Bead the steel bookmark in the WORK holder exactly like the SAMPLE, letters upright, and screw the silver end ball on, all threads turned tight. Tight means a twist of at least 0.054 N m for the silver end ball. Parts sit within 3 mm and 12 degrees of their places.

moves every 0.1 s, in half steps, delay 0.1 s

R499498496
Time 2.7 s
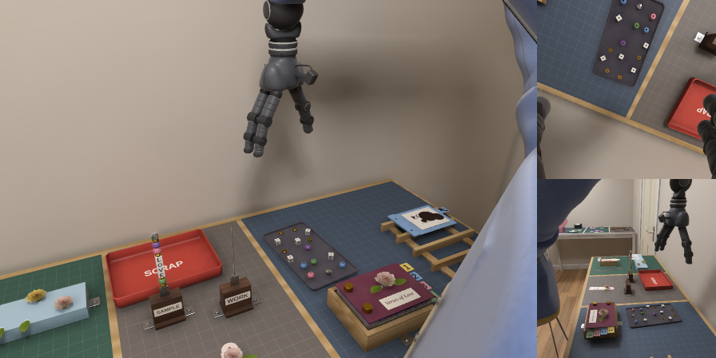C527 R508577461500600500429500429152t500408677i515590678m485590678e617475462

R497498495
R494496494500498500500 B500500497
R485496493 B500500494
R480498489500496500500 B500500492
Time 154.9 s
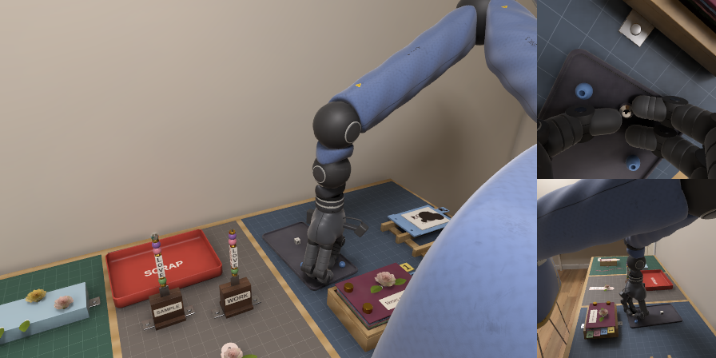C527 R532649428500600500446500416005t500484659i515514660m485509660e616515475

Rt500505498i500496498m500499499
Rt500504498
R499494497
R499486497i500496499
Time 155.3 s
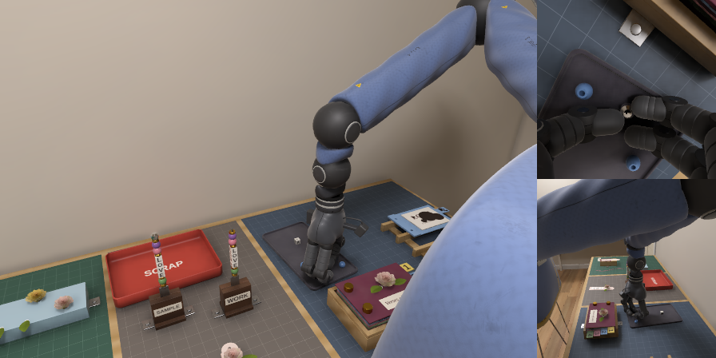C527 R532649428500600500446500416002t500486658i515514660m485509659e616515475

R501482498t500502499
R501480498
R499480497t500503499i500495498m500499500
R499480497
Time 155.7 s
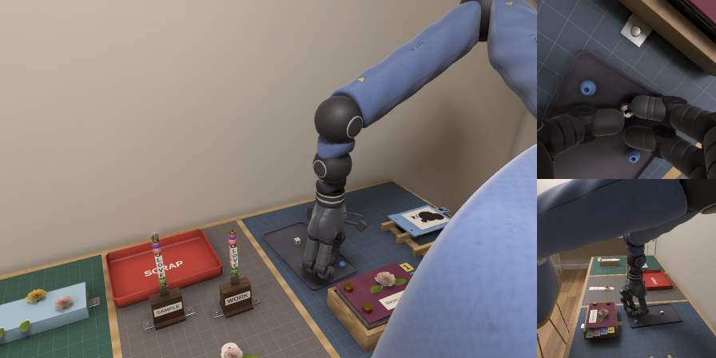C527 R532645428500600500446500416002t500486658i515513660m485508659e618513474

R499484497
R499490497
hold
hold
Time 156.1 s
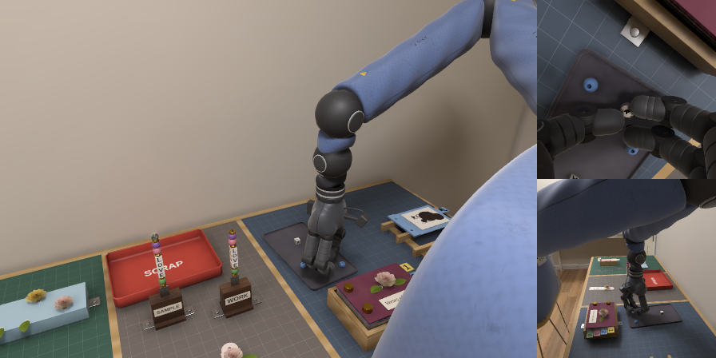C527 R532643428500600500446500416001t500486658i515513660m485508659e618511474

R499484496e508488494
R497466495500496500500
R490452492500476500500
R482446490500454500500
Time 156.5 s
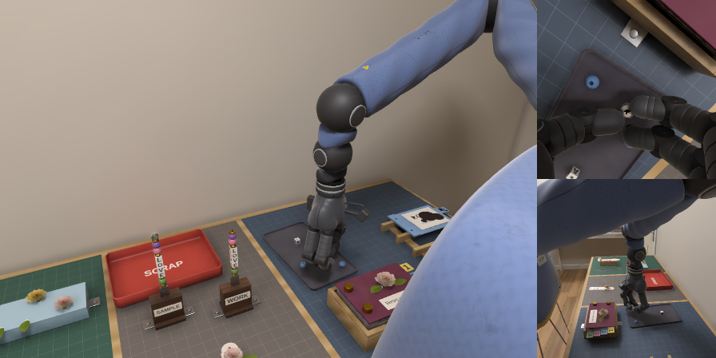C527 R531638428500600500452500412001t500486658i515513660m485508659e619507472

R480452489500440500500e494466485
R480462489500432500500e492470487
R479470487500428500500e489478490
R477474486500428500500e486480491
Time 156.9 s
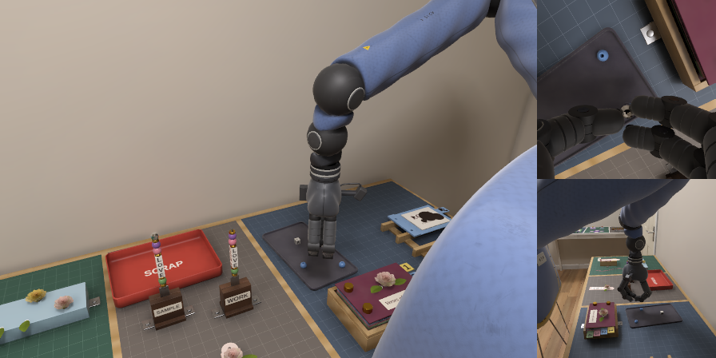C527 R527629426500600500500500400001t500486658i515513660m485508659e616499468

R477474486500430500500e486480491
R477474486500430500500e486480491
R477474486500428500500e486482491
R477474488500428500500e486482491
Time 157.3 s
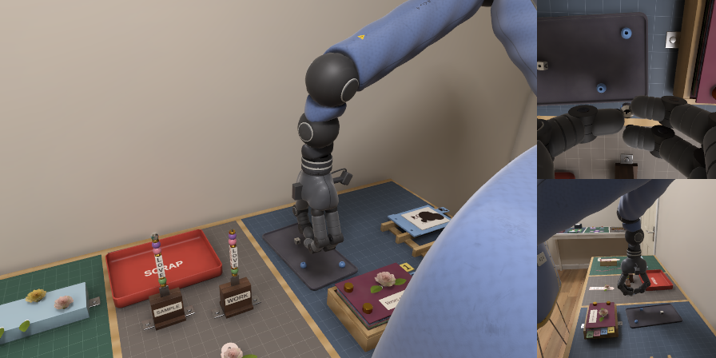C527 R522624423500600500551500414001t500486658i515513660m485508659e612494466

R477474488500428500500e487482489
R477472486500430500500e487480489
R477472486500428500500e487480489
R477474486500428500500e489482490
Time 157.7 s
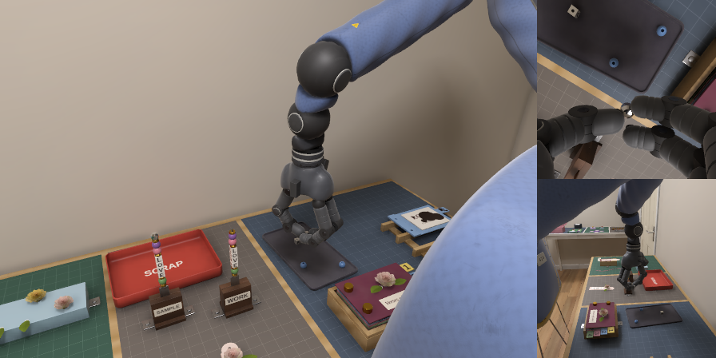C527 R517618421500600501588500453001t500486658i515513660m485508659e607489463

R477476486500428500500e489482488
R477474486500428500500e487480487
R477472486500428500500e489480488
R477474486500430500500e489482488
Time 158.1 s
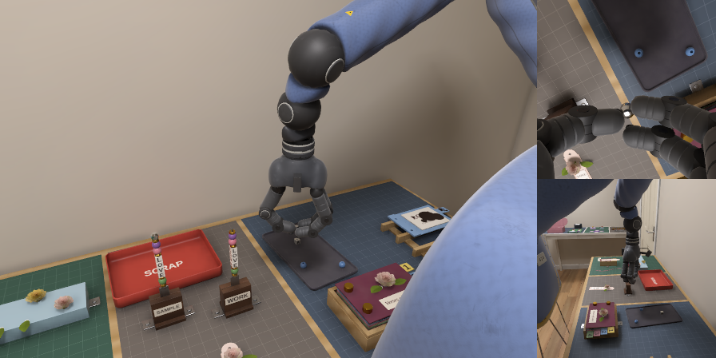C527 R513613418500600501600500505001t500486658i515513660m485508659e604484459

R477474486498428499500e490482486
R477472486498428499500e490480486
R475474487499428502500e490482486
R475474485499428502500e488482485
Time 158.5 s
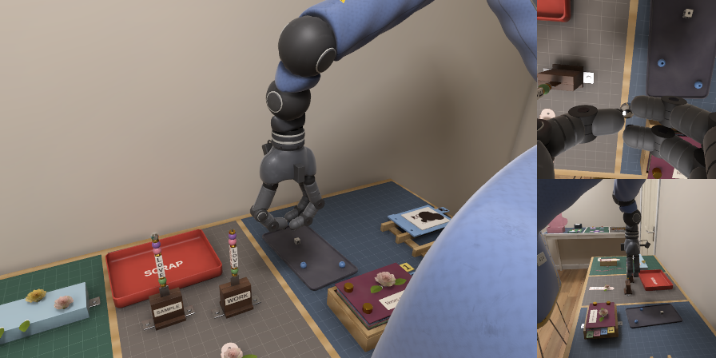C527 R508608416500600500582500557001t500486658i515513660m485508659e600479456

R475474485500430500500e486482485
R475474485500428500500e486482485
R475478485500428500500e486482485
R475476485499428502500e487480483
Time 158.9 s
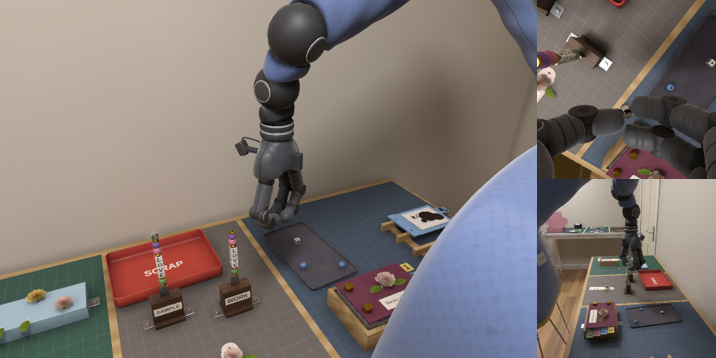C527 R503603413500600500541500591001t500486658i515513660m485508659e596474451

R475476485499428502500
R475478485500428500500
R474480485500428500500
R472480484500430500500e480480478
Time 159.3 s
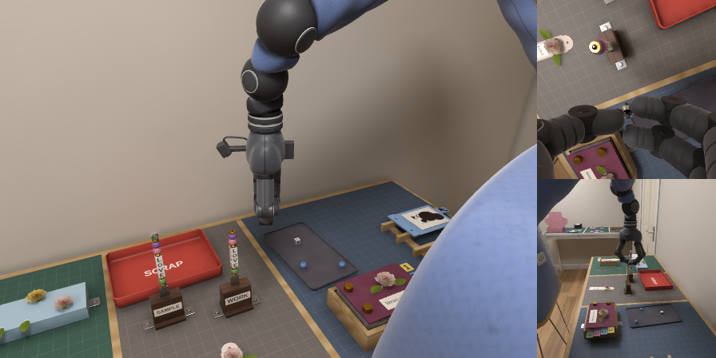C527 R497599410500600500488500599001t500486658i515513660m485508659e592469447

R468478481500436500500e479478476
R463478479500444500500e474482478
R459482478500464500500e468490483
R457488477499482502500e465496486
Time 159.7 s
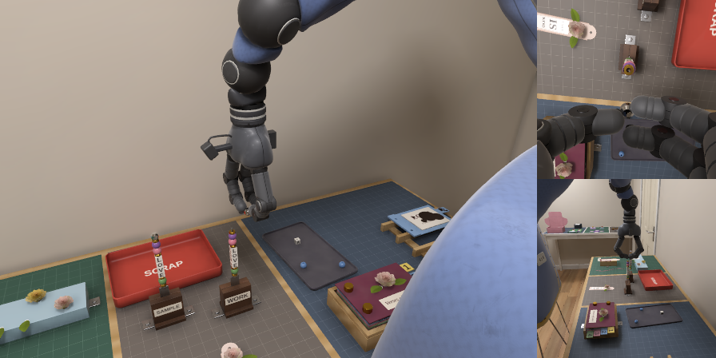C527 R490595407500600500450500587001t500486658i515513660m485508659e586465442

R467492480e473500491
R481496487e482502496
R492498493e491506501
Re497506503
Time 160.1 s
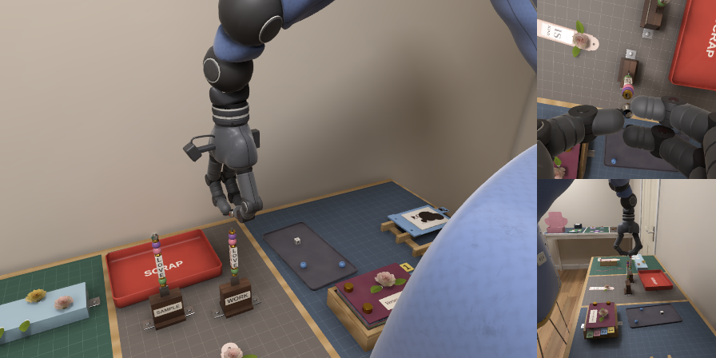C527 R485594404500600500448500585001t500486658i515513660m485508659e582464440

hold
hold
R497508497
R497518497503500499500
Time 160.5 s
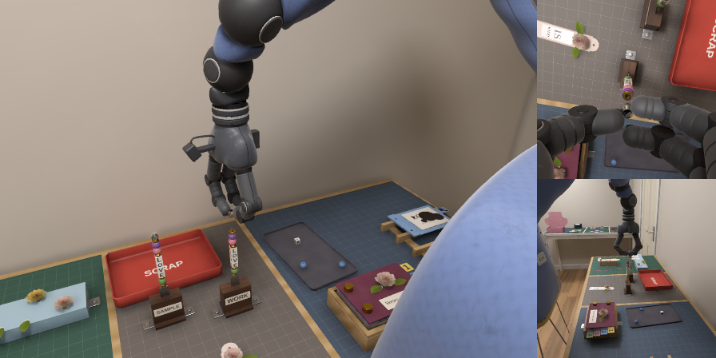C527 R484595404499600499448500585001t500486658i515513660m485508659e581465440

R498520499
R499516497
R499512497
R499510497
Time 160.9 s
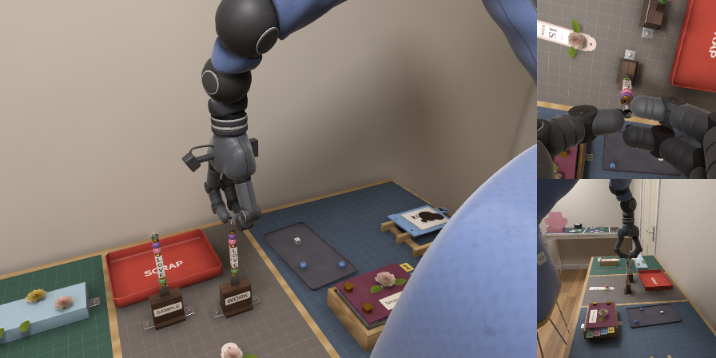C527 R484599404500600500448500585001t500486658i515513660m485508659e579467441

R499508497
R499506496
R499504496
R499504497
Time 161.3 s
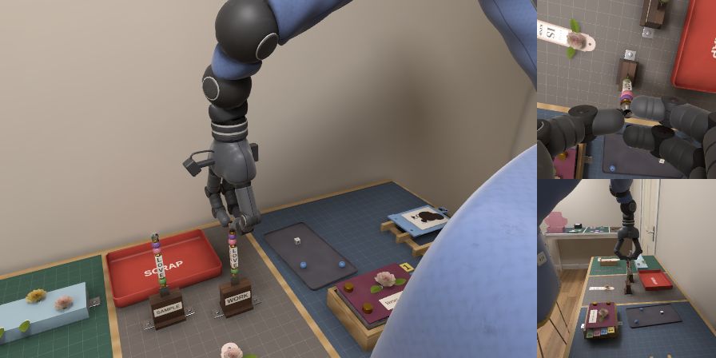C527 R484601404500600500448500585001t500486658i515513660m485508659e578468442

hold
R501500498
hold
hold
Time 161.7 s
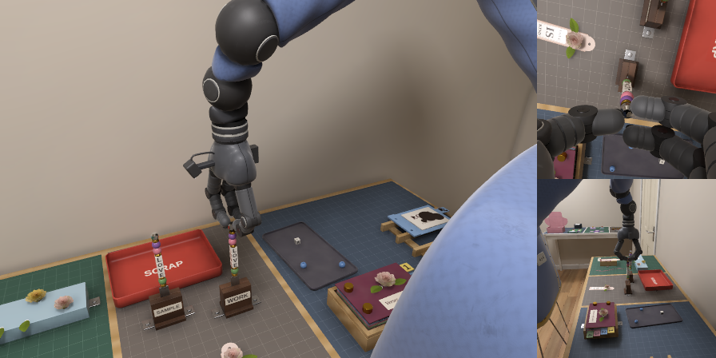C527 R484601404500600500448500585001t500486658i515513660m485508659e578468442

hold
R499500496500518500500t500504498i500494497m500499499
R500500494500540500500
R501500492500564500500
R501500492500582500500m500499500e497518514
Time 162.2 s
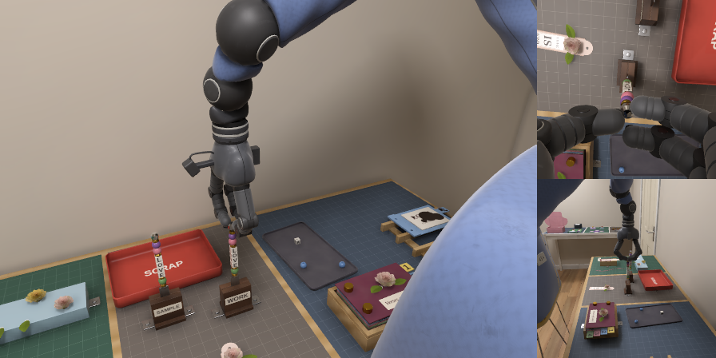C527 R484601404500600500467500594001t500487658i515513660m485507658e578470444

R499500491501588498500
R498498489501590498500
R498500489500590500500
R497500490500590500500e495522515
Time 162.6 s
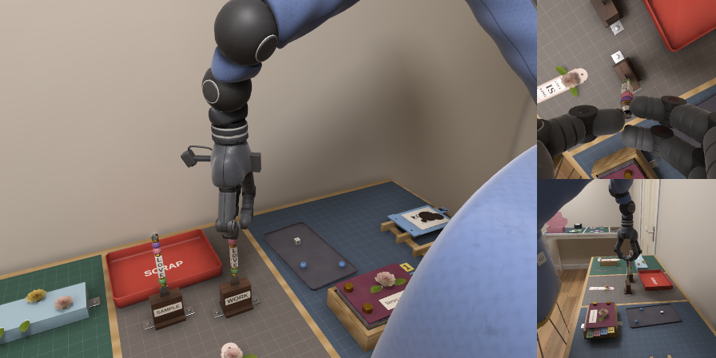C527 R484601402500600500532500595001t500487658i515513660m485506658e577474447

R496498492500590500500e494518511
R494498492500590500500
R492500493501590498500
R493500496501590498500e490520511
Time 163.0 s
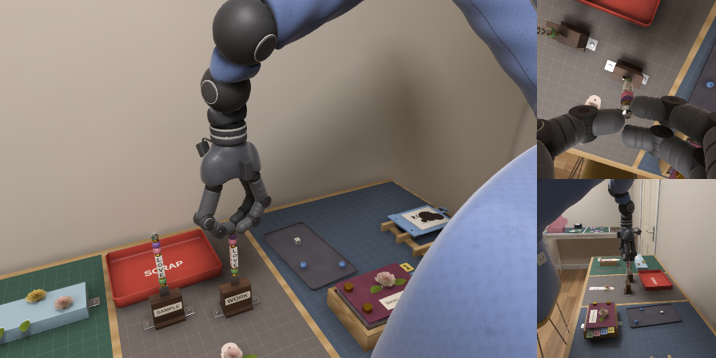C527 R484601401500600500584500554000t500487658i515513660m485506658e575478450

R491500495500590500500e492518510
R492500497502590501500
R494500498501590498500
R492498497501590498500
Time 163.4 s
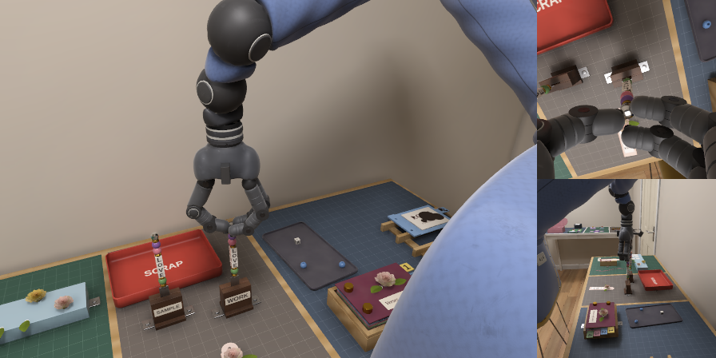C527 R482601401500600500599500489000t500487658i515513660m485506658e574482452

R492500499500590500500e496520513
R494500500500590500500e498518512
R495498503501590498500e499506504
R495498503501590498500e501486490
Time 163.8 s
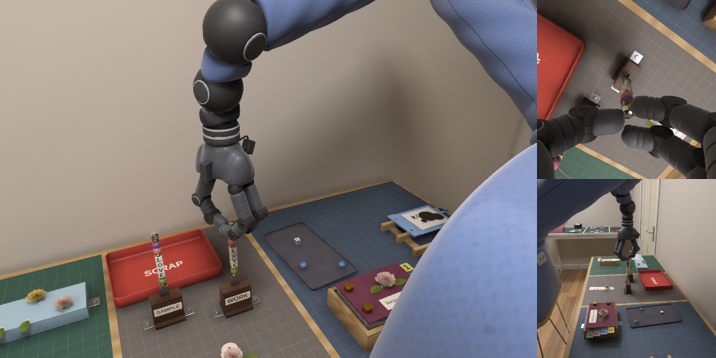C527 R481601402500600499570499429000t500487658i515513660m485506658e573485454

R495498503502590501500e504490495
R497498503502590501500
R499500504500592500500e503522516
R500500506500590500500
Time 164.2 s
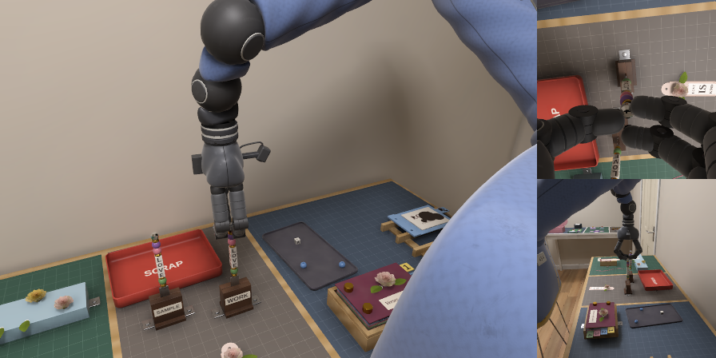C527 R480601403500600500509500400000t500487658i515513660m485506658e573485454

R501498504500590500500e507494498
R501498503500590500500e508482490
R504498501500590500500
R506500502500590500500e506518513
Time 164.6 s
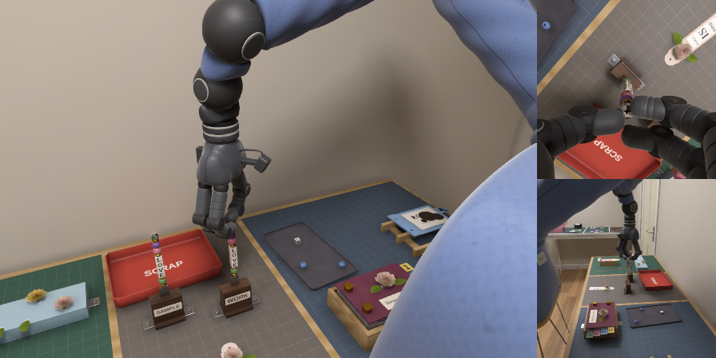C527 R481601404499600500445500417000t500487658i515513660m485506658e574485454

R505500504501590498500
R504498501501590498500
R504498499500590500500e507504504
R505500497500588500500e512478489
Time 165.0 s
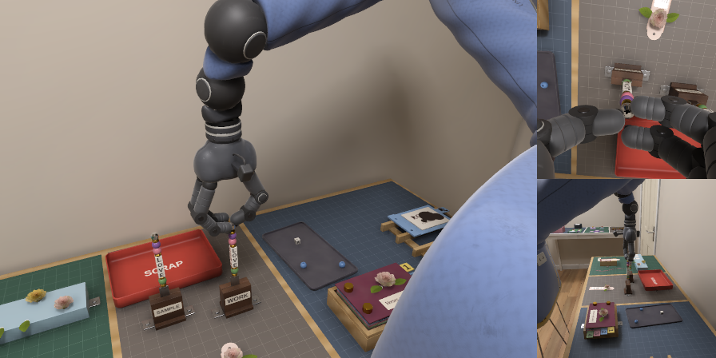C527 R482601405500600500405500470000t500487658i515513660m485506658e575487456

R506498496500572500500
R504498495500552500500t500503499i500496499
R501500498500528500500t500501499i500498499
Rt500499500i500501500m500501500
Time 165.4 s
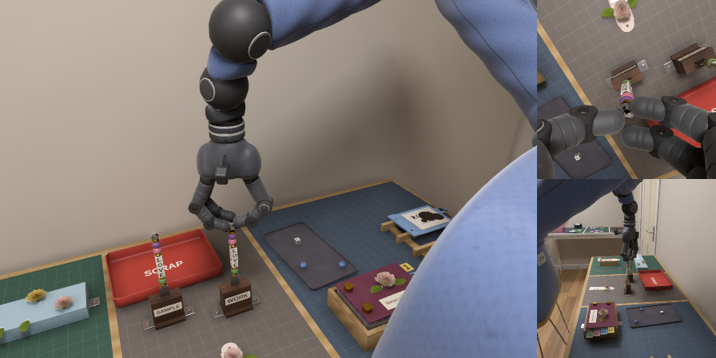C527 R483601405500600500402500518001t500487658i515513660m485506658e576486455

Rt500498500i500502500m500502500
Rt500497500i500503500m500504500
Rt500495500i500504500m500505500
Rt500492500i500508500m500511501
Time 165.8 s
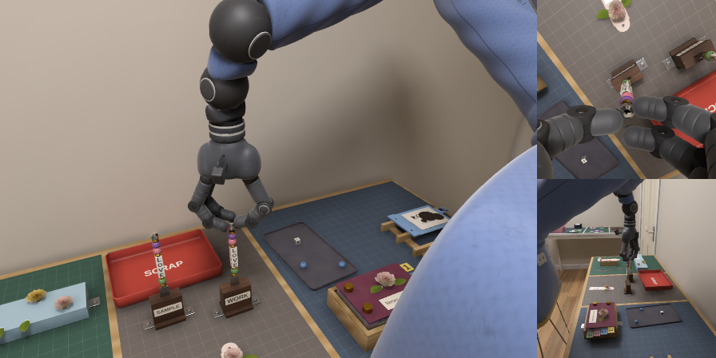C527 R483601405500600500402500519006t500484658i515516660m485509658e576486455

R501498498t500495500i500505500m500510501
Ri500502500m500508501e501494496
Rm500504501
hold
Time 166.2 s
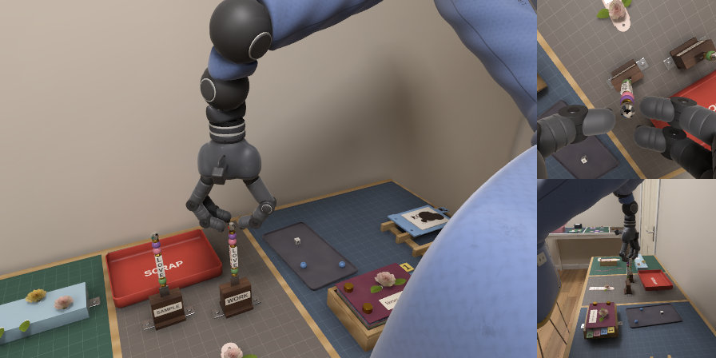C527 R483601405500600500402500519019t500478658i515521660m485519659e576485455

hold
hold
R496496499500478500500
R494496498500454500500
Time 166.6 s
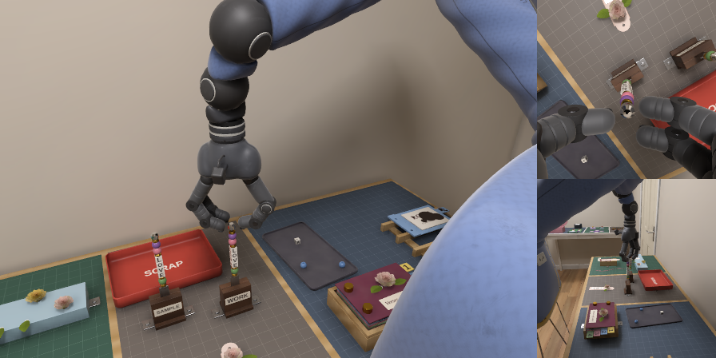C527 R483601405500600500401500512020t500478658i515521660m485520660e576485454

R493496496502430501500
R493496496502412501500e498482487
R493494496500404500500e499478485
R494494494500404500500e499480485
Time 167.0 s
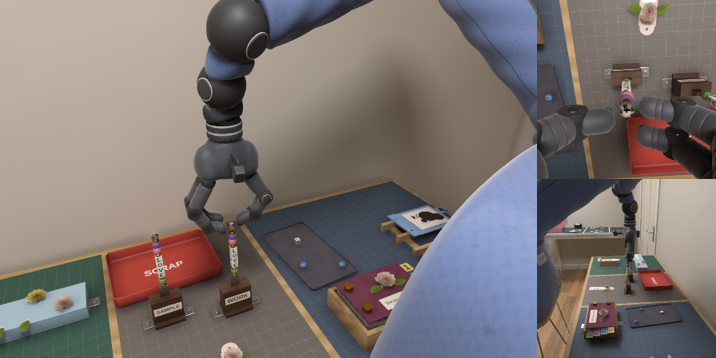C527 R481601405500600500412500453020t500478658i515521660m485520660e575481451

R494494494500402500500e499480485
R492496491500402500500e497482484
R495496490500404500500e497480484
R497498490500404500500e499480485
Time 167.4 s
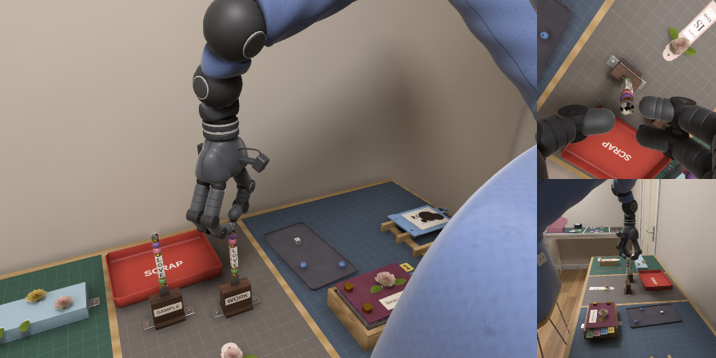C527 R480600404500600500466500406020t500478658i515521660m485520660e574476447

R497498490500402500500e500482487
R499498489500402500500e501482485
R501498490500402500500e501480484
R501498490500402500500e501480484
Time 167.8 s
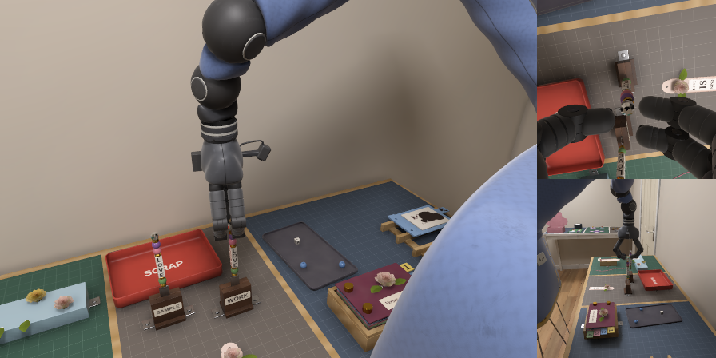C527 R480600402500600500538500408020t500478658i515521660m485520660e574471443

R503496491500402500500e504478482
R505498491500402500500e505480485
R504498493499402502500e506480483
R506498496500402500500e506480483
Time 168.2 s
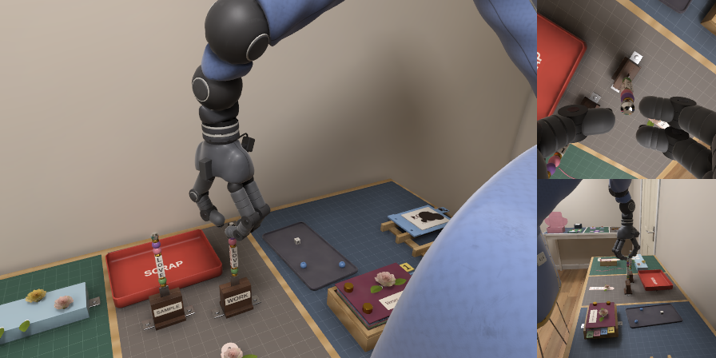C527 R481600401500600500591500458020t500478658i515521660m485520660e575466439

R506498496500404500500
R506498496500404500500e506480483
R507498498500402500500
R506496500500402500500e506478481
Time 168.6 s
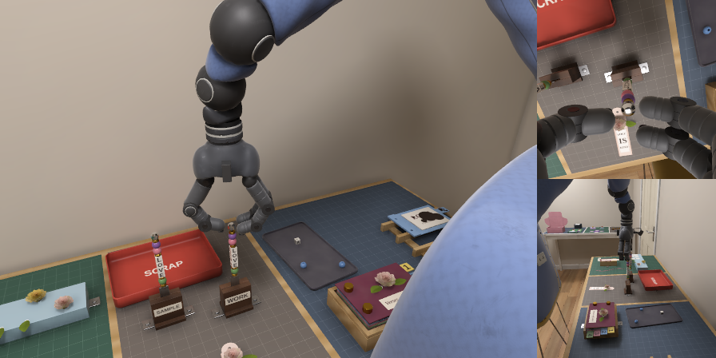C527 R483600401500600500596500529020t500478658i515521660m485520660e575461434

R506498500500402500500
R504498501500402500500e505482480
R503498503500404500500
R502498501500420500500e504484482
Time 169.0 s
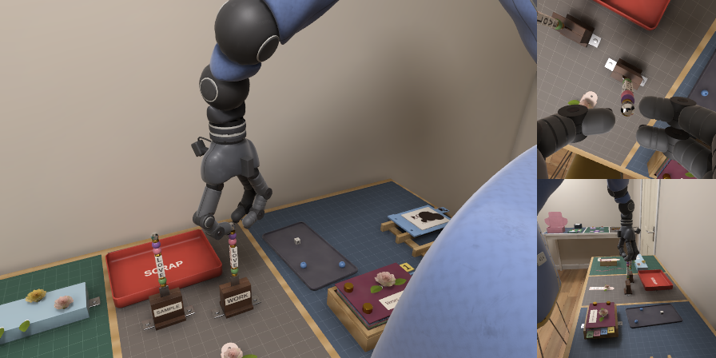C527 R484600402500600500551499586020t500478658i515521660m485520660e576457429

R502498501500440500500
R500498500500466500500
hold
hold
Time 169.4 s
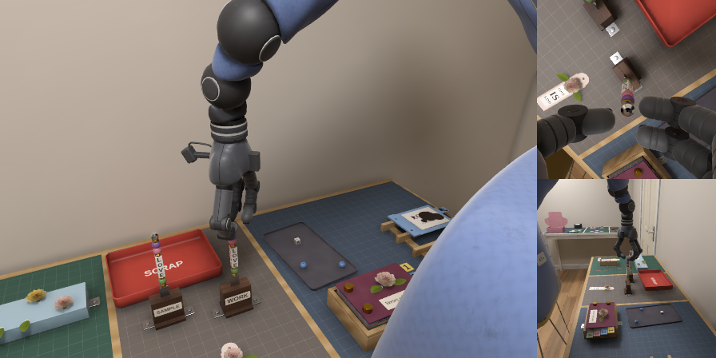C527 R484600403500600500525500597020t500478658i515521660m485520660e577455427

hold
Rt500506500i500495500m500495500
hold
Ri500495500
Rt500503500i500495500m500495500
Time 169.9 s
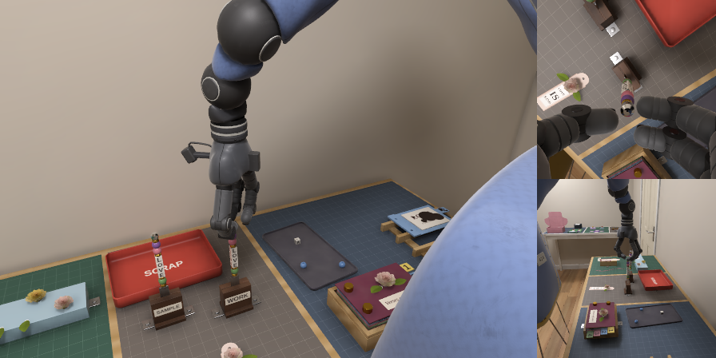C527 R484600403500600500525500597011t500483658i515517660m485516660e577455427

Rt500503500i500495500
Rt500503500i500495500m500495500
Rt500501500i500498500m500495500
Rt500499500i500500499m500495500
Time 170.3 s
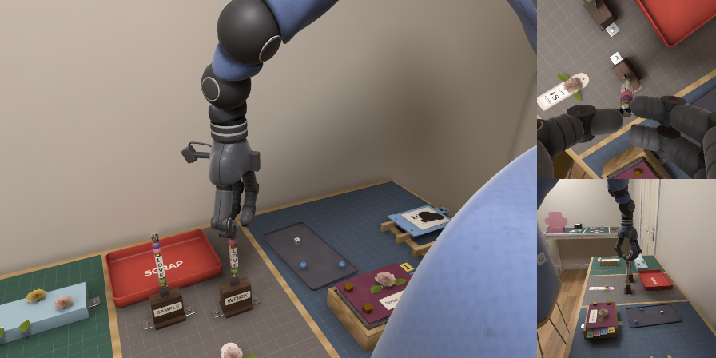C527 R484600403500600500525500597004t500485659i515513661m485511660e577455427

Rt500501499i500498499m500501500
Rt500503498i500496498m500500499
Rt500506497i500494497m500498498
Rt500507497i500493497m500496498
R499498496500508500500
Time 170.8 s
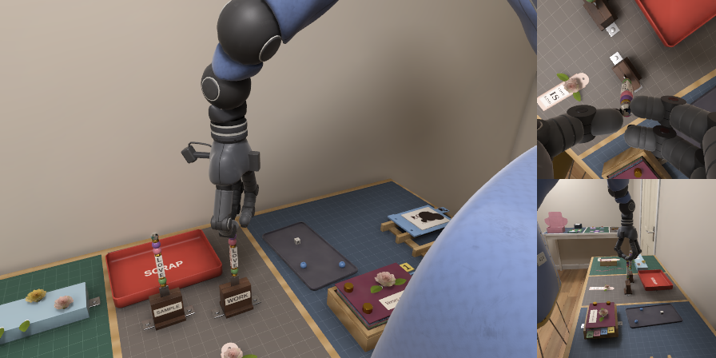C527 R484600403500600500525500597002t500485659i515513661m485508658e577455427

R499498496500528500500
R497500495500552500500e497512514
R496500492500576500500
R494500492500590500500
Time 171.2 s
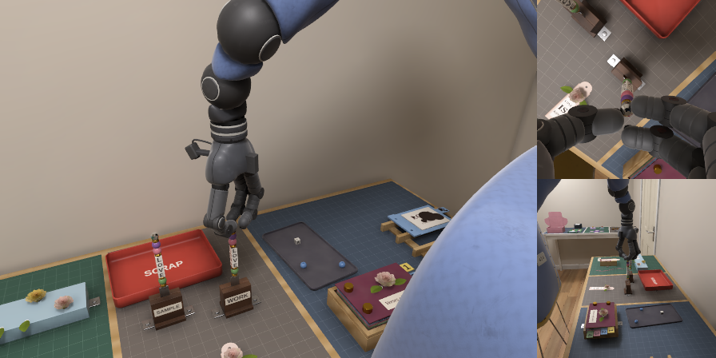C527 R484600402500600500558500581001t500486659i515513661m485506658e577457430

R494500494500596500500e494522523
R494500494501596498500e494520519
R494500494501596498500e492524523
R491500495500596500500e495526526
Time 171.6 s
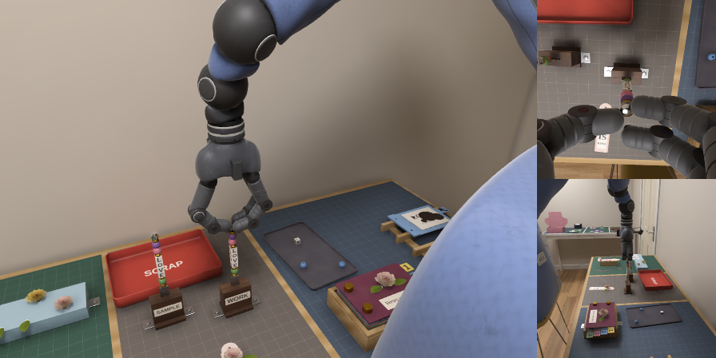C527 R483600401500600500597500523001t500486659i515513661m485506658e576461434

R492500499500596500500e495526526
R492500499500596500500e496526524
R494500500500596500500e496526524
R494500500501596498500
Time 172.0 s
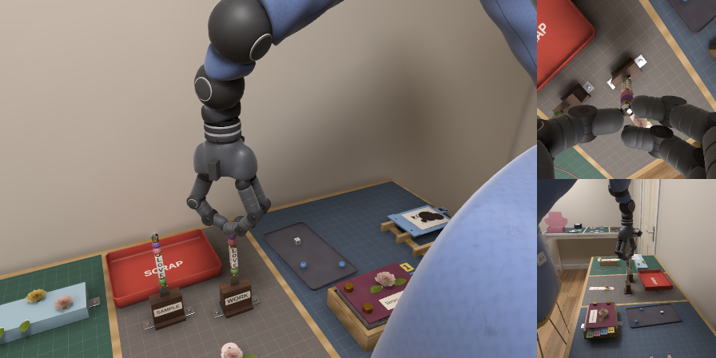C527 R481600402500600499588500453001t500486659i515513661m485506658e575466439

R493500502501596498500
R495500503500596500500e499526521
R497500503500596500500
R499500504501596498500
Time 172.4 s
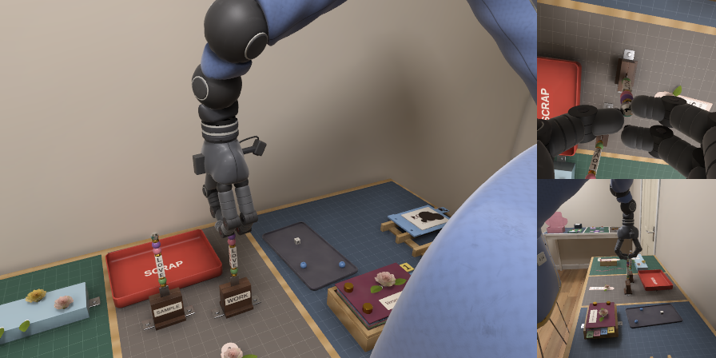C527 R481600403500600499535499406001t500486659i515513661m485506658e575471444

R498500506501596498500e499524521
R499500504502594501500
R501500504502596501500
R503498503500596500500e504526520
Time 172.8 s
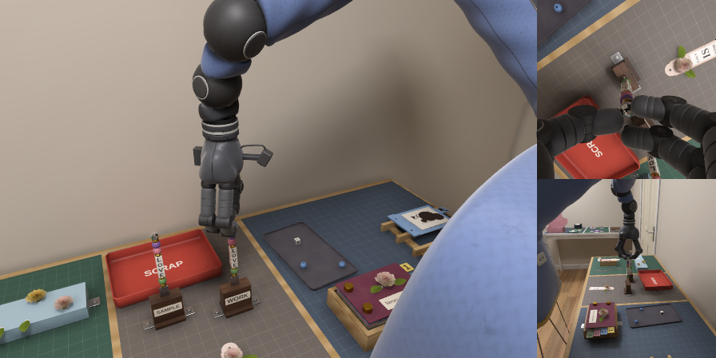C527 R481600404499600500464500407001t500486659i515513661m485506658e575477448

R503500503500596500500
R504500501501596498500e503520516
R504500501501596498500
R504500499500596500500
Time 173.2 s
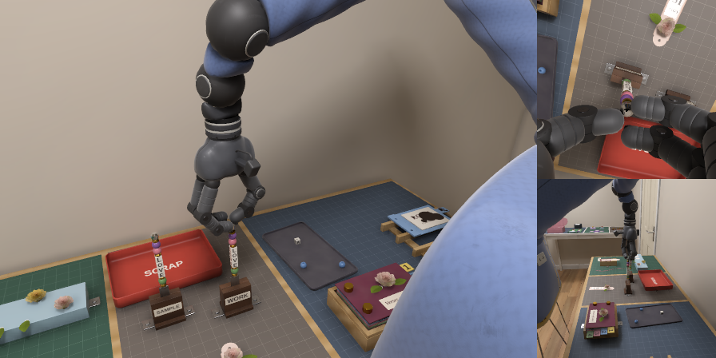C527 R482600405500600500411500454001t500486659i515513661m485506658e576481452

R506500500502596501500e505520516
R506500500503586499500
R504500495501568498500
R502500494500544500500t500503498i500495498
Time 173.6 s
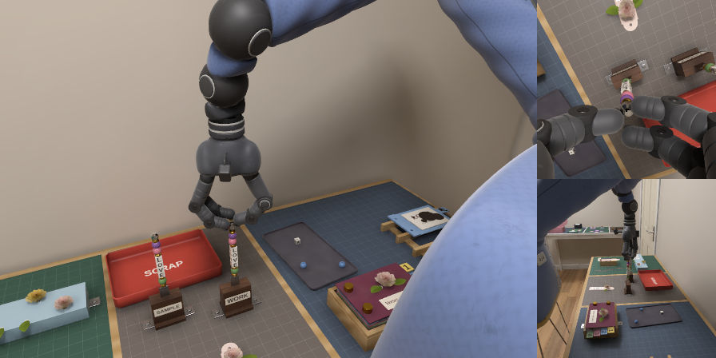C527 R483600405500600500401500515001t500486659i515513661m485506658e576485454

R501500496500520500500t500501500i500499500
Rt500499500i500501500m500501500
Rt500497500i500503500m500503500
R499498497t500495500i500505500m500505500
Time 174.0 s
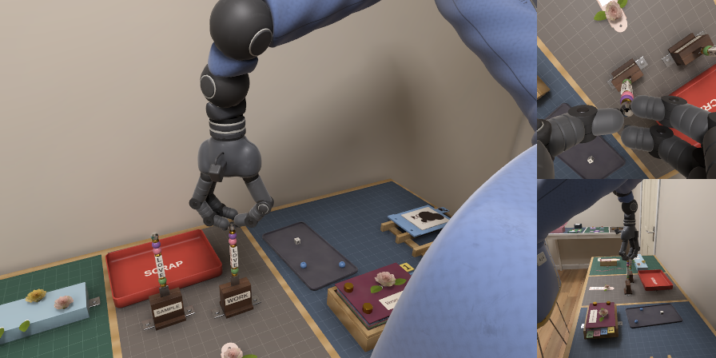C527 R483600405500600500403500524003t500485659i515514661m485507658e576486455

Rt500493500i500507500m500510501
Rm500511502
Ri500503499
Rm500505501
